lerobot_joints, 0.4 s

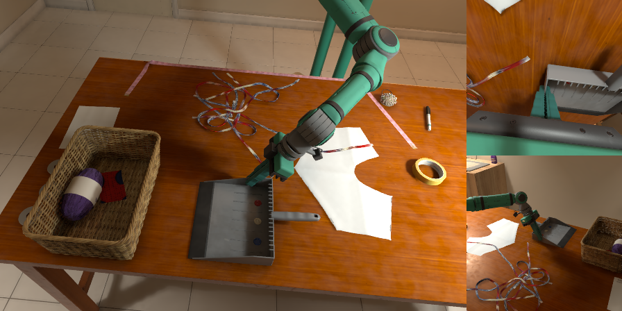R joints -95 66 91 86 -91 -70 58, 537 396 32, 35 -35 -87, 71 71 0, 2. Camera 973 759 799, -45 -47 -76, -76 65 5
{"j1.pos": -94.9, "j2.pos": 66.4, "j3.pos": 91.4, "j4.pos": 86.0, "j5.pos": -91.3, "j6.pos": -70.0, "j7.pos": 58.0, "grip.pos": 2}

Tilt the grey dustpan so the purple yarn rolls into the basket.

{"j1.pos": -95.2, "j2.pos": 66.1, "j3.pos": 91.5, "j4.pos": 86.1, "j5.pos": -90.9, "j6.pos": -69.5, "j7.pos": 58.3, "grip.pos": 0}
